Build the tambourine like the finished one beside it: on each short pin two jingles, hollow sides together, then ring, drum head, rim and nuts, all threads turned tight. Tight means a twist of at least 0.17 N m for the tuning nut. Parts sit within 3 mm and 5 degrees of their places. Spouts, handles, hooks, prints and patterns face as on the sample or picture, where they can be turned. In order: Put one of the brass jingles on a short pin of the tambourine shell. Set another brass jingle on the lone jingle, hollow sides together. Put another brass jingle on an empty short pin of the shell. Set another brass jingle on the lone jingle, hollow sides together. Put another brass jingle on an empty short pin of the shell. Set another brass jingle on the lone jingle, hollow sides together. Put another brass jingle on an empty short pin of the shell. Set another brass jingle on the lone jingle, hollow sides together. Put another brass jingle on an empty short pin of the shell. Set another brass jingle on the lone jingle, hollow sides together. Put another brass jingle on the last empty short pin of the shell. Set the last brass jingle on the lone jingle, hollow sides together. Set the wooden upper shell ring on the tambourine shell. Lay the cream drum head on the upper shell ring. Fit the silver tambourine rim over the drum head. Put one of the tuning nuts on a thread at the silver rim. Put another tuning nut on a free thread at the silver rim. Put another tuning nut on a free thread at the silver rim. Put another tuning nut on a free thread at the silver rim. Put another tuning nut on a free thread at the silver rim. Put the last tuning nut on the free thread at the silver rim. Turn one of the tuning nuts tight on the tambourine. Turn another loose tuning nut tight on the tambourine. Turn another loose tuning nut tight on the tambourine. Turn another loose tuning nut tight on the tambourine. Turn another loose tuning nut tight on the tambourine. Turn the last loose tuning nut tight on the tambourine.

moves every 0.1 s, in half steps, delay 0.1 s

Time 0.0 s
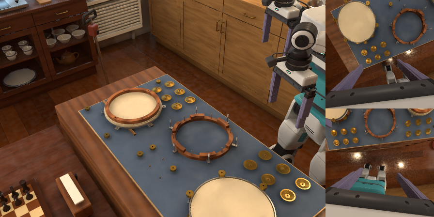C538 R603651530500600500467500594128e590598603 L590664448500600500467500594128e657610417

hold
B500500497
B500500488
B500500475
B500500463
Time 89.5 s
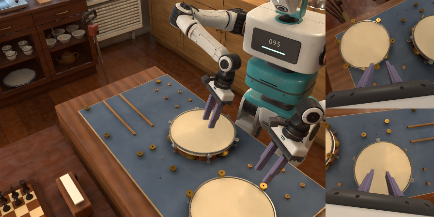C538 R532709489474596492471500596044e513625557 L571707421460591491477500597044e672638428

R397504474500492502500
R400502473500492500500
R402502471500492500500e495514503
R400502473500492502500e499512496
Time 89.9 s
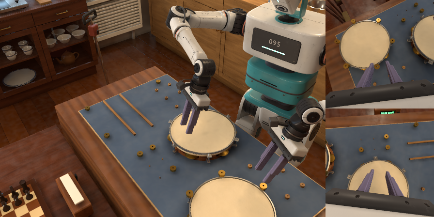C538 R510709483475596491465500594044e509629561 L571707421460591491477500597044e672638428

R400504473500492502500
R400504473498492502500
R402504471498492502500
R404508472500492502500
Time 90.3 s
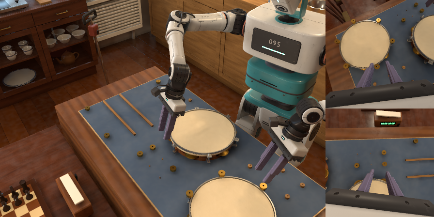C538 R488710477476596489460500592044e509634559 L571707421460591491477500597044e672638428

R410516473500492502500
R429534478500494502500
R452550485500496502500
R476552490
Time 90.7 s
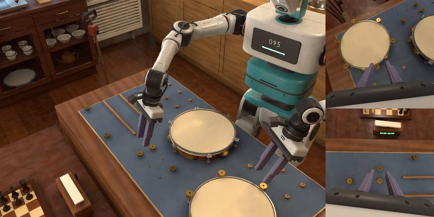C538 R469714472476596488455500589044e513642550 L571707421460591491477500597044e672638428

R493542494
R498524498
hold
hold
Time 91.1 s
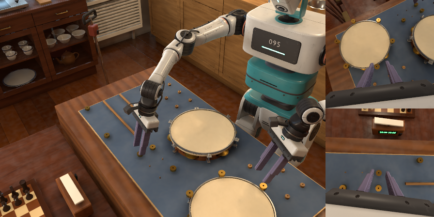C538 R465723471476596488454500589044e515648546 L571707421460591491477500597044e672638428

hold
hold
R503514497
R503526495
R503530497
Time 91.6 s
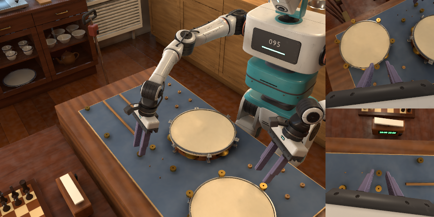C538 R466724471476596488455500589044e515649546 L571707421460591491477500597044e672638428

R500524498
R500514500
R500504500
hold
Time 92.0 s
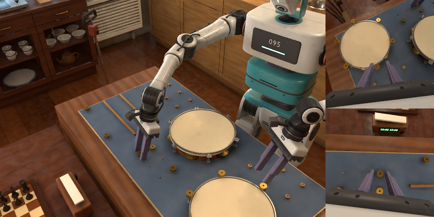C538 R466729470476596488454500589044e516652545 L571707421460591491477500597044e672638428

R500500500500500502470
hold
hold
hold
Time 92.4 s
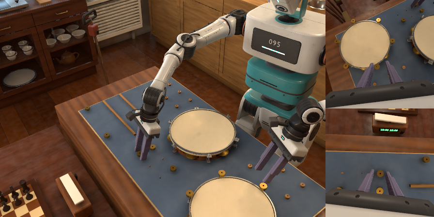C538 R466730470475596488454500589044e516652545 L571707421460591491477500597044e672638428

hold
hold
R500484500
R500456500
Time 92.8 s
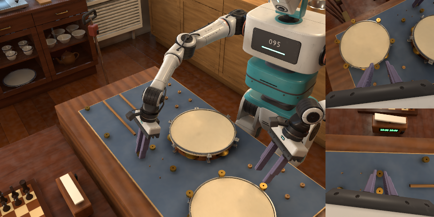C538 R466729470475596488454500589024e516652545 L571707421460591491477500597044e672638428

R511432505498502500500
R533420516500506498500
R557430527500512498500
R580460537500518498500
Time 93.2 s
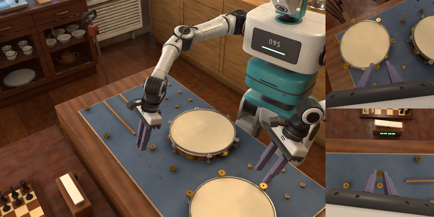C538 R469717472475596488456500590024e513643550 L571707421460591491477500597044e672638428

R593486544500520498500e483454547
R596498547502520498500e490464537
R598500547502522498500e494474527
R598502545500522498500e497476520
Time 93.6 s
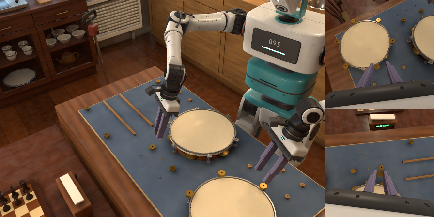C538 R488711481473596491469500595024e508633561 L571707421460591491477500597044e672638428

R598502545500522498500
R598502547502522498500
R598502545502522498500
R598502545500522498500
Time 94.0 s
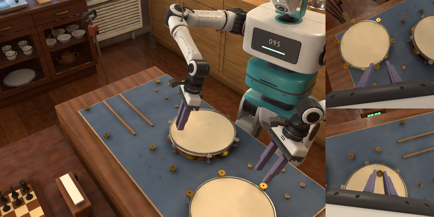C538 R509711491472596495485500599024e508628564 L571707421460591491477500597044e672638428

R598502545500522498500
R598502545500522498500e517478479
R598502545502522498500e521480472
R599500543500520498500e522486468
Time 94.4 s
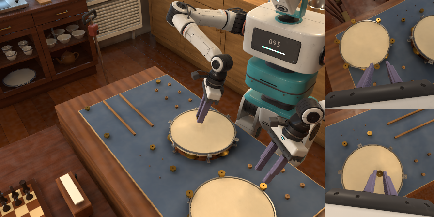C538 R530711501472596500501501600024e511624562 L571707421460591491477500597044e672638428

R597500543500520498500
R591502543500520498500
R574506533500518498500
R550508524500512498500
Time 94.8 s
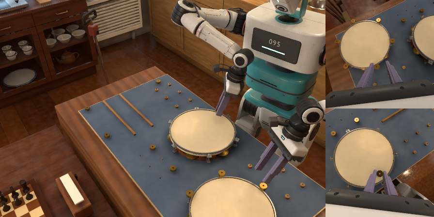C538 R550711510472596504516501599024e516621554 L571707421460591491477500597044e672638428

R528508513500506498500
R513504505
hold
R500500500
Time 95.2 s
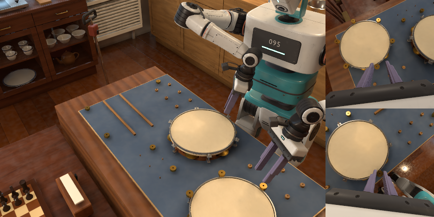C538 R558713514473596506522500598024e518621550 L571707421460591491477500597044e672638428

hold
hold
R505508497
R510514494502502500500
R508514494
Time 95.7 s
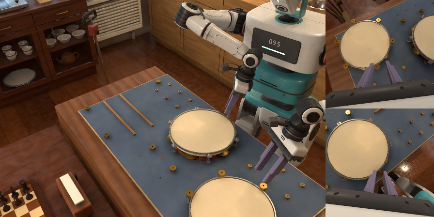C538 R558714514473596506522500598024e518622550 L571707421460591491477500597044e672638428

R503512497
R500512500
R500510500
R500506500
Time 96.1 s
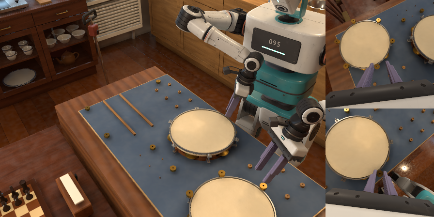C538 R559717513473596507523500597024e519623547 L571707421460591491477500597044e672638428

hold
hold
R500504500
R500506500500500500512
R500504500
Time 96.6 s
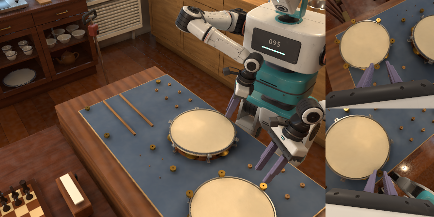C538 R559717513473596507523500597024e519624547 L571707421460591491477500597044e672638428

hold
hold
hold
hold
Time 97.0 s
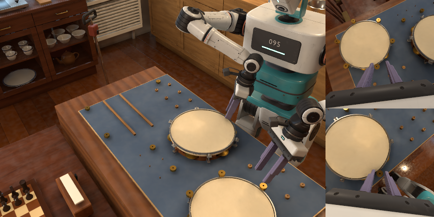C538 R559718513473596507523500597036e519624547 L571707421460591491477500597044e672638428

R498496500 L498500502
R491474502500498502500 L486500509500500502500
R476456507 L471500518
R442466513502496502500e475476554 L454502529499502504500
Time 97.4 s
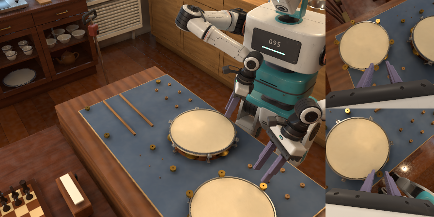C538 R558714513472596506522500598036e519623548 L569707422460591491477500597044e671638428

R409488522501492504508 L442502536499502506500
R392498524501490506500 L435502541499502506500
R390498524501492506500 L433500542499502506500
R392498524503492507500 L435500541498502508500
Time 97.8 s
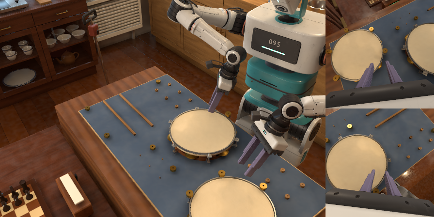C538 R538711517469595505516500599036e511621563 L556708430456589490479500598044e661637428

R392500524502490509500 L438502539498502508500e445494506
R392498524500490508500 L435502541499502506500
R392498524501492506500e487506575 L435502543499502506500
R394500525501492506500 L435502541500502508500
